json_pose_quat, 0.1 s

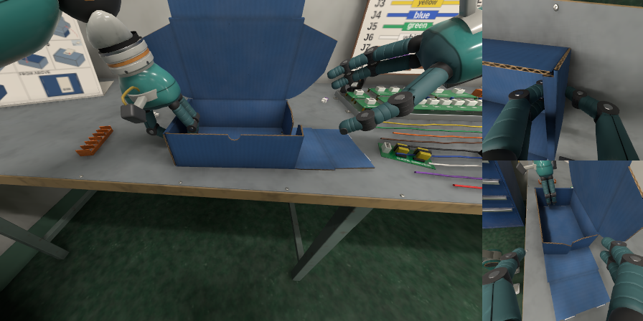R 441 -160 931, 29 75 -60, 96 -23 17, 118, tips 0 -68 146, 12 67 147, -12 67 147. L 479 126 826, 17 -19 -97, 1 98 -19, 3, tips 0 10 143, 12 -10 145, -12 -11 145. Base. Head 0 42. Camera 191 0 1024, 74 0 -67, 0 -100 0
{"right": {"position": [0.441, -0.160, 0.931], "rotation": [0.214, -0.679, -0.580, -0.395], "gripper": 0.118, "thumb": [0.000, -0.068, 0.146], "index": [0.012, 0.067, 0.147], "middle": [-0.012, 0.067, 0.147]}, "left": {"position": [0.479, 0.126, 0.826], "rotation": [0.084, -0.001, 0.992, -0.094], "gripper": 0.003, "thumb": [0.000, 0.010, 0.143], "index": [0.012, -0.010, 0.145], "middle": [-0.012, -0.011, 0.145]}, "base": [0.000, 0.000, 0.000], "head": [0.001, 0.734]}

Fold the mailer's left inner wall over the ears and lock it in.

{"right": {"position": [0.435, -0.134, 0.935], "rotation": [0.173, -0.693, -0.564, -0.415], "gripper": 0.115, "thumb": [0.000, -0.065, 0.146], "index": [0.012, 0.065, 0.147], "middle": [-0.012, 0.065, 0.147]}, "left": {"position": [0.480, 0.126, 0.825], "rotation": [0.084, -0.002, 0.992, -0.095], "gripper": 0.000, "thumb": [0.000, -0.007, 0.135], "index": [0.012, 0.008, 0.137], "middle": [-0.012, 0.009, 0.134]}, "head": [0.002, 0.734]}
